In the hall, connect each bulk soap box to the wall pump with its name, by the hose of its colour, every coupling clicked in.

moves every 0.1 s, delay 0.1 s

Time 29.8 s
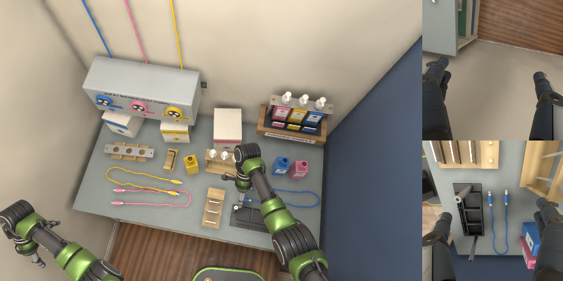C567 R532796319500600500510500599126t500425646i512574647m488574647e559714258 L349784267500600500490500401126t500575645i512426647m488426647e423725235

R501499498 L501499499
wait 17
R503499499 L502499500
R509499503502499500500 L508500505500502501500
R518500508505498501500 L516501512500504502500
R531500514509495501500 L529503522499507503500
R542500518513491501500 L539503530499510505500
R547497519516484500500 L549504536499513506500
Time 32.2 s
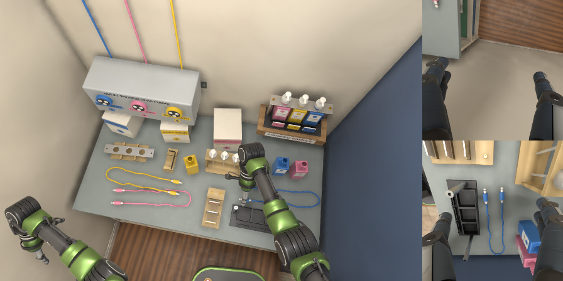C567 R537796322500600505508495600126t500425646i512574647m488574647e562717256 L354784271498600500486499401126t500575645i512426647m488426647e427727236

R546493516518479500500 L554503539499514507500
R541488511518475498500 L556502538500515507500
R535485506517473497500 L557501537501516507500
R529482502515472496500 L558500534502516507500
R527481499514471495500 L560498533502516507500
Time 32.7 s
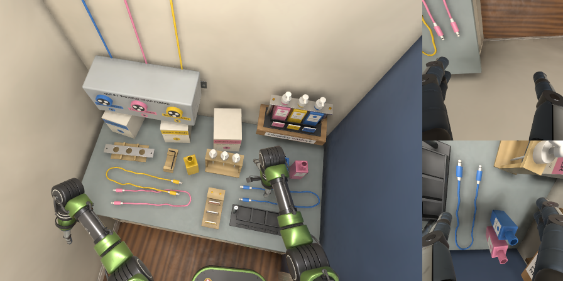C567 R557793330494595531473469591126t500425646i512574647m488574647e572730242 L379786289487599500463495407126t500575645i512426647m488426647e447736236

R526479497513471494500 L561496530503516507500
R526478496513471493500 L563494528504517507500
R526475494512471493500 L564492525505517507500
R526473492512471492500 L564490522506518507500
R526472491512472490500 L564488519506518506500
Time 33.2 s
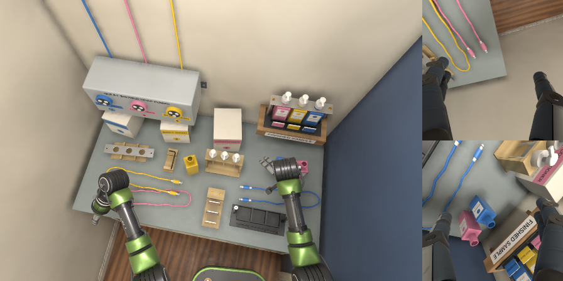C567 R567784329486589543438458566126t500425646i512574647m488574647e575736231 L403784301478597509443494418126t500575645i512426647m488426647e459740231

R525471490512472489500 L565487516506518506500
R524470489511472488500 L565485513507518506500
R524469488511472487500 L565484511508518505500
R523469487511473486500 L565483508509518505500
R522468487511474486500 L565481505509518504500
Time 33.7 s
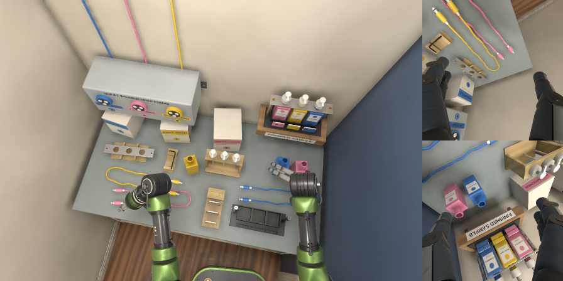C567 R578771325480584551411463525126t500425646i512574647m488574647e579741218 L432779309473593525424495436126t500575645i512426647m488426647e469743221

R520468486511474485500 L565480502509519504500
R519468486511475484500 L564478500509519503500
R518470487511476484500 L563477497510519502500
R516472488510479484500 L561476496510519502500
R513478490508483487500 L558477494510518501500
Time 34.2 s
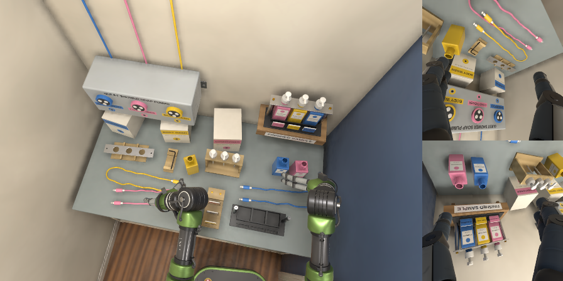C567 R587757320478580555403484483126t500425646i512574647m488574647e581744206 L460769310477586545409497459126t500575645i512426647m488426647e472745211

R509483492506488490500 L553479494509517501500
R505490495 L541483494508514500500
L529488495505510500500
L516493497503506499500
hold
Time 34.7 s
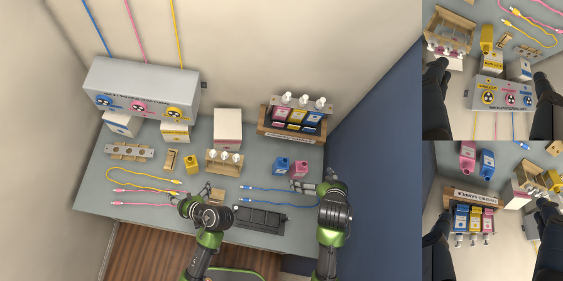C567 R591750317479579558406499466126t500425646i512574647m488574647e581744201 L482761308488579560402499481126t500575645i512426647m488426647e471745204

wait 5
R500499498 L500499498
hold
R499499498 L499499498
L499499498
hold
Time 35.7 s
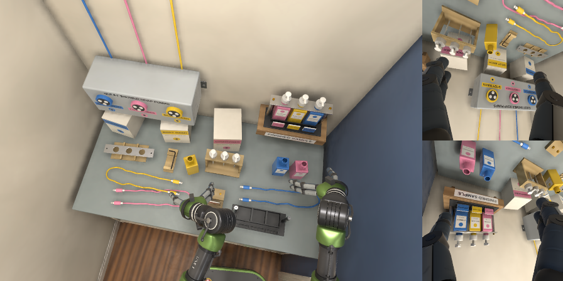C567 R591750317479579558406499466126t500425646i512574647m488574647e581744201 L484760308490579561401500484126t500575645i512426647m488426647e471745204

hold
L500500499
R500502499e500503500 L500503499e501503501
R500508499e500509500 L500508499e501509501
R500515498e500516500 L500515499e501516501
R500522498e500522500 L500521499e500522501
R500528499e500525499 L500527499e500525500
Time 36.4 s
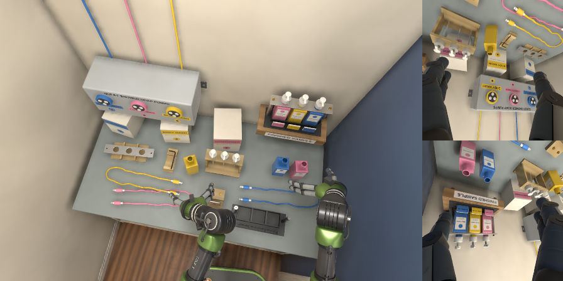C567 R590753317479579558406499466126t500425646i512574647m488574647e581747201 L484763308490579561401500484126t500575645i512426647m488426647e471747203

R500530499e500526498 L500530499e500526500
R500529499e500526498 L500530499e500526499
R500527499e500526499 L500527499e500526500
R500525499e500526500 L499526499e500526501
R500525499e500526501 L499525499e500526501
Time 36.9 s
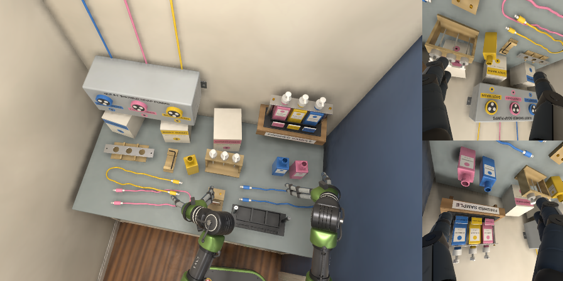C567 R591767317479579558406499466126t500425646i512574647m488574647e581760200 L484777308490579561401500484126t500575645i512426647m488426647e471761203

R500525499e500526501 L499525499e500526501
R499525499e500526501 L500525499e500526501
R499525499e500526501 L500525499e501526501
R499524499e500526501 L500524499e501526501
R500525499e500526501 L500525499e501526501
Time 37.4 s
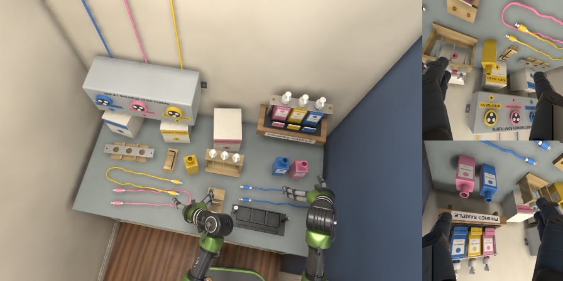C567 R590778317479579558406499466126t500425646i512574647m488574647e581772200 L484788308490579561401500484126t500575645i512426647m488426647e471772203

R500524499e500526501 L500525499e501526501
R500525499e500526501 L500525499e500526501
R500525499e500526501 L500525499e500526501
R500523499e500526501 L500523499e501526502
R500518499e500525503 L500518499e501525503
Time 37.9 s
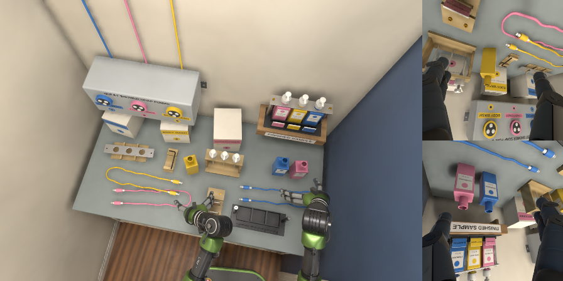C567 R590789317479579558406499466126t500425646i512574647m488574647e581781200 L484798308490579561401500484126t500575645i512426647m488426647e471782203

R500511499e500518503 L500511499e501518503
hold
hold
hold
hold
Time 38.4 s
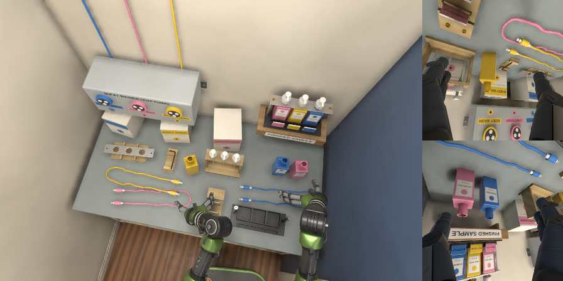C567 R591793317479579558406499466126t500425646i512574647m488574647e581788201 L484803308490579561401500484126t500575645i512426647m488426647e471788204

hold
hold
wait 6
R493499503499497499500t500503500i500497500m500497500 L493496498502498501500
R486498508498494498500t500512500i500489500m500489500 L485492497504495502500
R474497516497490497500i500488500m500488500 L473485495507492503500
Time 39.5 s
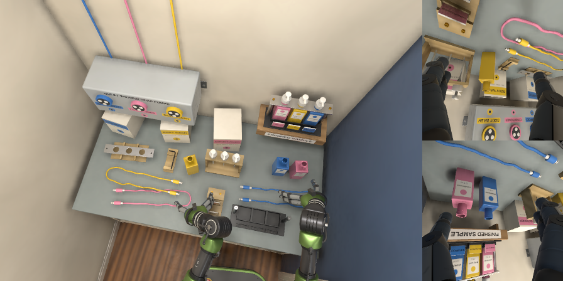C567 R589794317478579557406500465126t500427646i512572647m488572647e581788201 L483803308489578562402500482126t500575645i512426647m488426647e471788203

R464496522496487496500t500511499i500489499m500489499 L463479493510489504500
R455496528495484495500t500510499i500490499m500490499 L454474492512487505500
R449495531494482494500t500511500i500489500m500489500 L448471490514485506500
R445494532493481494500t500512500i500488500m500488500 L445469490515484506500
R443494532493480493500t500506501i500496501m500496501 L445469489515483506500
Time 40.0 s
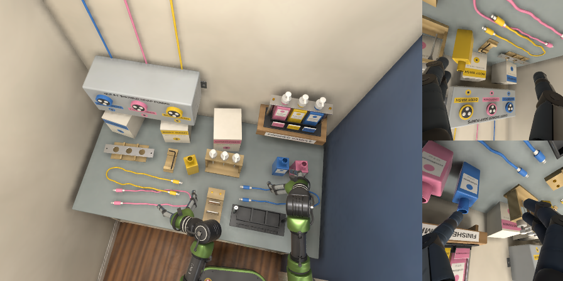C567 R572792328473585545417503445091t500445645i512553647m488553647e579786215 L464792305472566570406498465126t500575645i512426647m488426647e469788198

R443493531493480492500t500521499i500484500m500484500 L449470490514484506500
R443493531494480492500t500502500i500499500m500499500 L455473490513486506500
R443493530494480492500t500518498i500485499m500485499 L465478492510489505500
R442493529495480492500t500494500i500502500m500502500 L475484494507492504500
R442492528495479491500t500495500 L486491496
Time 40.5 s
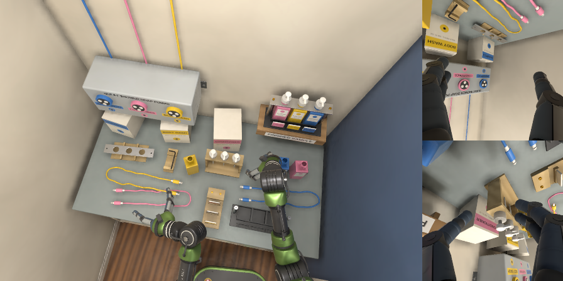C567 R547790343472592527438504422061t500462645i512540647m488540647e571777235 L444780302453549573416500446126t500575645i512426647m488426647e469788193

R442491527495479490500i500506500m500506500 L494496498502498501500
R443491526495478489500
R445492523494478489500
R457493517493479489500
R471496511493482489500
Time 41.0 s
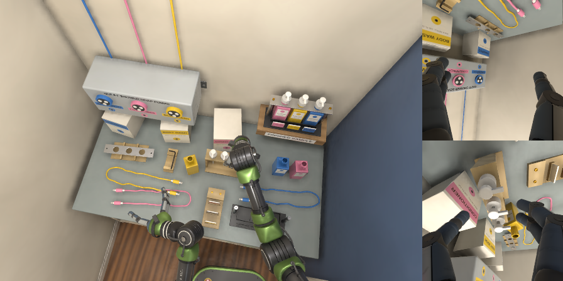C567 R522787354482598510467504406073t500454646i512545647m488545647e557761253 L441779301450547573417500444126t500575645i512426647m488426647e469788193

R487505505495488492500
R495512501497494495500
R500512498
hold
hold
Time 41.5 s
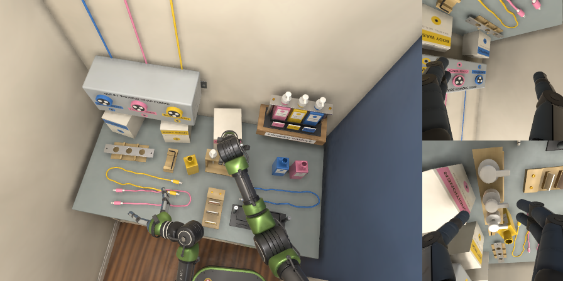C567 R516790356491600501481500402074t500454646i512545647m488545647e551752260 L441779301450547573417500444126t500575645i512426647m488426647e469788193

hold
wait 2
R502499499
L502499499
R503499500
L502499499
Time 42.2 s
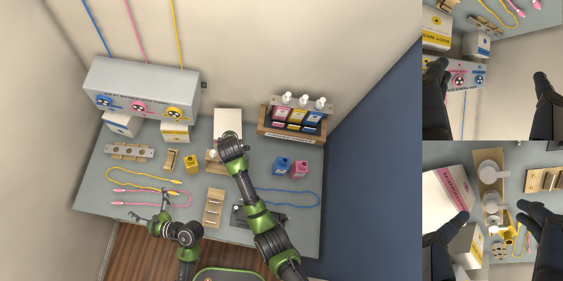C567 R517791356491600502481500402074t500454646i512545647m488545647e552752260 L441779301450547573417500444126t500575645i512426647m488426647e469788193

hold
hold
R500505498
R500512498501500501500
R501520498 L501499499
R501523499
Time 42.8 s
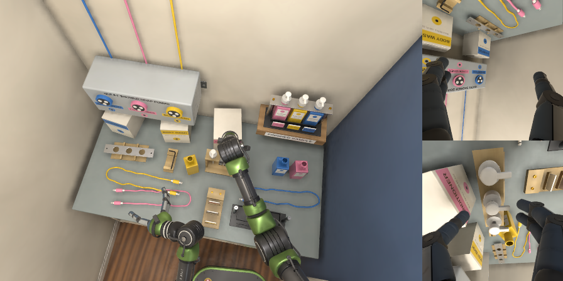C567 R517792357490600502481500402074t500454646i512545647m488545647e552753260 L441779301450547573417500444126t500575645i512426647m488426647e469788193

R501523499500500501500
R501521499
R501519499
R501518499
R501517498
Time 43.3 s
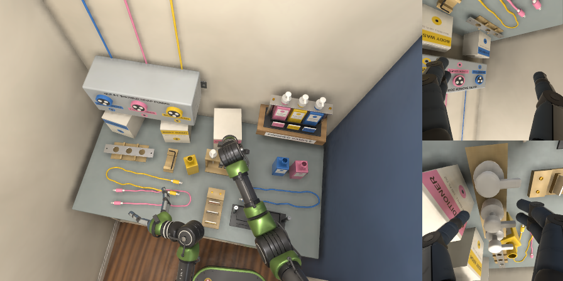C567 R517802357489599502481500402074t500454646i512545647m488545647e553755259 L441779302450547573417500444126t500575645i512426647m488426647e469788193

R501515498
R501509499
R501504499
hold
hold
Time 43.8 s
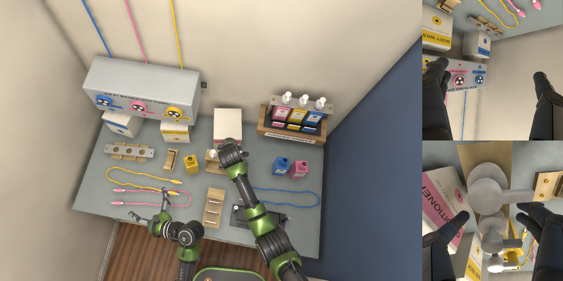C567 R517808357489599502481500402074t500454646i512545647m488545647e553755258 L441779302450547573417500444126t500575645i512426647m488426647e469788193

hold
Rt500508500i500492500m500492500
Rt500512500i500488500m500488500
Rt500512500i500488500m500488500
Rt500512500i500488500m500488500
Rt500504499i500497499m500497499
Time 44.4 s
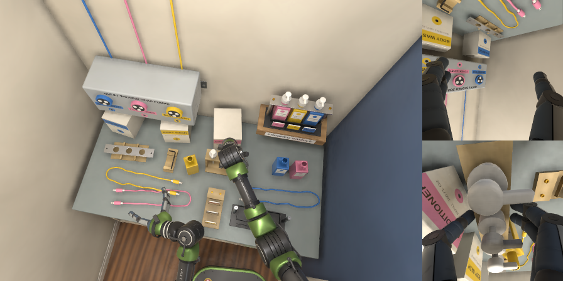C567 R517808357489599502481500402049t500467646i512532647m488532647e553755258 L441779302450547573417500444126t500575645i512426647m488426647e469788193

Rt500510497i500493498m500493498
Rt500519494i500487496m500487496
Rt500523493i500482496m500483496
Rm500483496
Rt500523493i500481495m500481495
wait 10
R501496499
R501493499
R501488499
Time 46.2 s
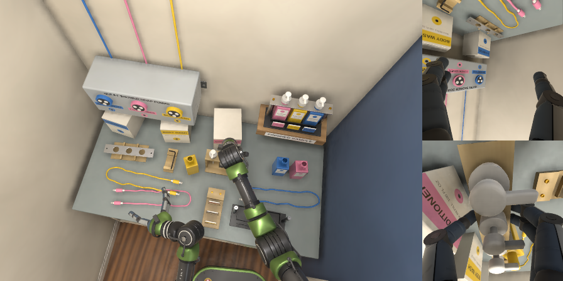C567 R517808357489599502481500402044t500470644i512531646m488531646e553755258 L441779302450547573417500444126t500575645i512426647m488426647e469788193

R500485499
R500483498
R500481499
R501484498
hold
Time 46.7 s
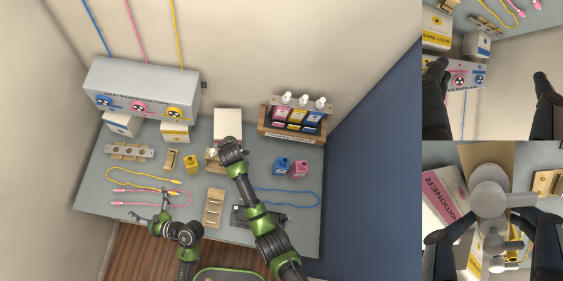C567 R517803357489599502481500402044t500470644i512531646m488531646e553755258 L441779302450547573417500444126t500575645i512426647m488426647e469788193

hold
R501498499
hold
hold
R501492498500503500500
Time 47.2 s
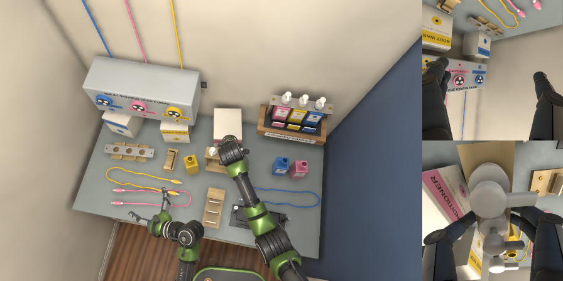C567 R517801357489599502481500402044t500470644i512531646m488531646e553755259 L441779302450547573417500444126t500575645i512426647m488426647e469788193

R502485496500506499500
R505482493500512499500
R510485489500517499500
R515493486500520500500
R519498486500521500500
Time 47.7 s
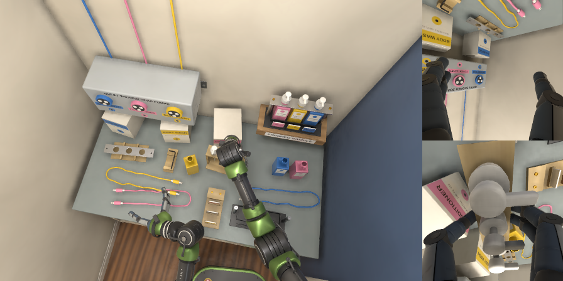C567 R519796354491599504466500406044t500470644i512531646m488531646e552755258 L441779302450547573417500444126t500575645i512426647m488426647e469788193

R523503486500521500500
R526504487500522500500
R528506488500522499500
R529505490500522499500
R530504492500522499500
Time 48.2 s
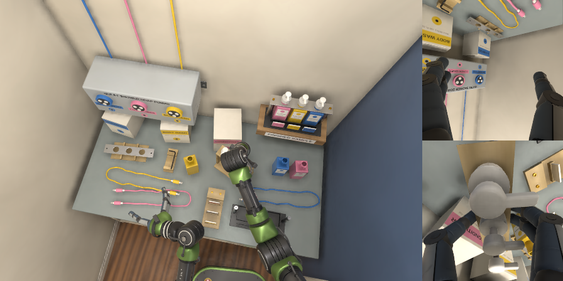C567 R529798349492599507437501422044t500470644i512531646m488531646e555760254 L441779302450547573417500444126t500575645i512426647m488426647e469788193

R531503494500522500500
R531501497499521500500
R532499499499521500500
R531498502499521500500
R532497505500522500500
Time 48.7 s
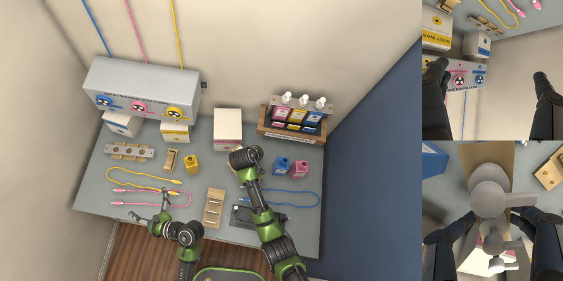C567 R542799348495600508415500447044t500470644i512531646m488531646e558762253 L441779302450547573417500444126t500575645i512426647m488426647e469788193

R532497510501522499500
R531499514501521499500
R525507518501515500500
R518514519501509500500
R510518514501504500500
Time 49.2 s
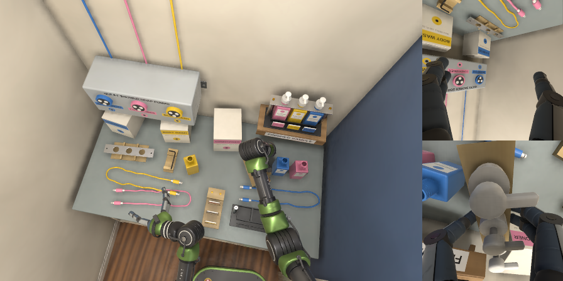C567 R556802355498599510403501475044t500470644i512531646m488531646e562755261 L441779302450547573417500444126t500575645i512426647m488426647e469788193

R504516508
R501512502
R500509499
R500505498
hold
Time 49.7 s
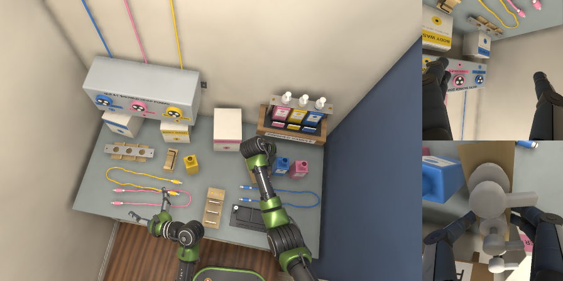C567 R557808357498599511403501476044t500470644i512531646m488531646e562754263 L441779302450547573417500444126t500575645i512426647m488426647e469788193

hold
hold
R501499499t500517496i500485497m500486497
Rt500506499i500495499m500495499
Rt500499500i500501500m500501500
Rt500498500i500502500m500502500
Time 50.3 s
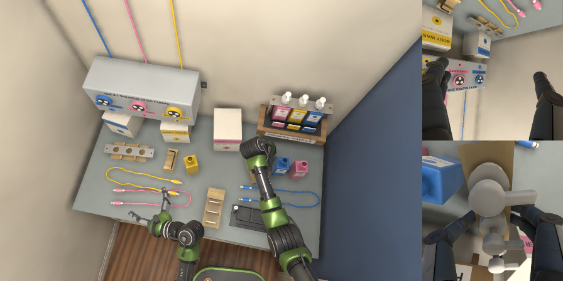C567 R557808357498599511403501476045t500469645i512531646m488531646e562754262 L441779302450547573417500444126t500575645i512426647m488426647e469788193

Rt500497500i500503500m500503500
Rt500497500i500504500m500504500
Rt500487500i500512500m500512500
hold
hold
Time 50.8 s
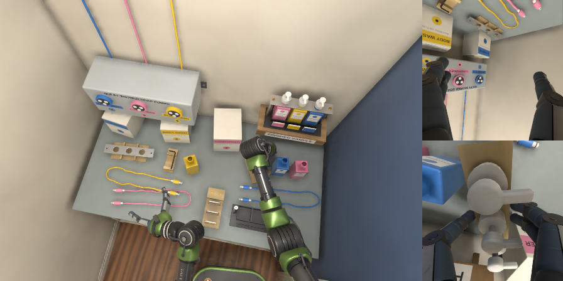C567 R557808357498599511403501476057t500463645i512537646m488537646e562754263 L441779301450547573417500444126t500575645i512426647m488426647e469788193

Rt500497500
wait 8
R500498499
R500494499
R500489499
R501485498
